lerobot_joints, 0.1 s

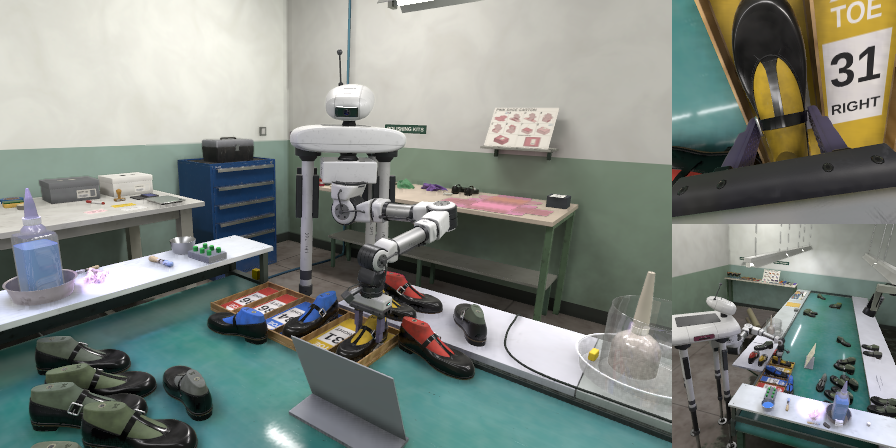R joints -56 95 98 110 88 80 -10, 709 10 745, 0 -1 -100, -69 -72 1, 58. Torso joints 521. Base. Camera 1774 -180 1326, -97 8 -24, 8 100 2
{"j1.pos": -55.8, "j2.pos": 95.0, "j3.pos": 98.4, "j4.pos": 110.0, "j5.pos": 87.7, "j6.pos": 80.1, "j7.pos": -9.8, "grip.pos": 53, "t1.pos": 520.9, "forward.pos": 0.0, "left.pos": 0.0, "turn_left.pos": 0.0}

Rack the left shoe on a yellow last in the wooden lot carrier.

{"j1.pos": -55.9, "j2.pos": 95.0, "j3.pos": 98.3, "j4.pos": 110.1, "j5.pos": 87.6, "j6.pos": 80.1, "j7.pos": -9.7, "grip.pos": 67, "t1.pos": 521.0, "forward.pos": -0.1, "left.pos": 0.1, "turn_left.pos": 0.0}
